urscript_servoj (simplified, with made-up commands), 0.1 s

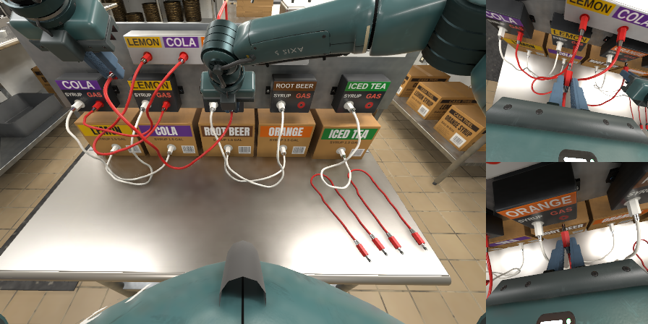R joints 114 4 -112 81 -97 67 -100, 578 29 247, 56 -1 -83, -1 -100 1, 13. L joints 133 55 -108 109 -87 79 -128, 499 250 371, 52 0 -85, -1 -100 -1, 14. Torso joints 352. Base. Head 0 46. Camera 110 0 521, 70 0 -72, 0 -100 0
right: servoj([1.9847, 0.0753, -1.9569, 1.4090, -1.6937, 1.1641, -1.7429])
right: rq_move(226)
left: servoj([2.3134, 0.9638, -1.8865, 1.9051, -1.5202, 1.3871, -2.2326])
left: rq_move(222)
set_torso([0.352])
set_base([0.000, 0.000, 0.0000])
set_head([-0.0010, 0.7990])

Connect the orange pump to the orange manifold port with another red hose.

right: servoj([1.9772, 0.0725, -1.9600, 1.4001, -1.6965, 1.1595, -1.7449])
right: rq_move(254)
left: servoj([2.3136, 0.9635, -1.8863, 1.9040, -1.5192, 1.3881, -2.2325])
left: rq_move(255)
set_base([0.000, 0.000, -0.0001])
set_head([-0.0027, 0.7975])
